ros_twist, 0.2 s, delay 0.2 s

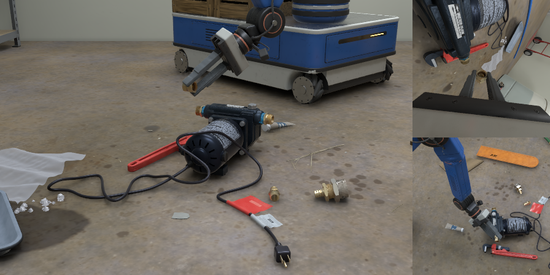R 431 -815 174, -26 -77 -59, 12 -63 77, 30. Camera 1507 -1667 511, -72 61 -33, 65 76 -1

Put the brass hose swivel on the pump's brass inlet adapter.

twist: {linear: {x: -0.002, y: -0.006, z: -0.102}, angular: {x: 0.05, y: 0.15, z: 0.18}}
gripper: {position: 0.000}
